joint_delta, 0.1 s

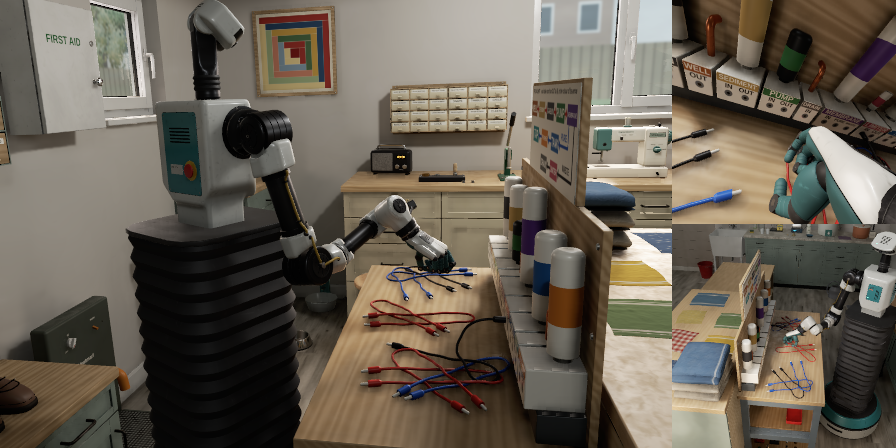R joints 4 12 103 -22 -86 81, 436 -383 99, 23 5 -97, 22 -97 0, 13, tips 17 27 106, 17 67 107, 6 44 74, -10 40 66, -21 39 59. Torso joints 425. Base. Camera -872 -1173 593, 73 65 -22, 66 -75 -4

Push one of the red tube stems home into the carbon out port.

R448526555581564374500i500500500m500500500r500500500l500500499 B500500500
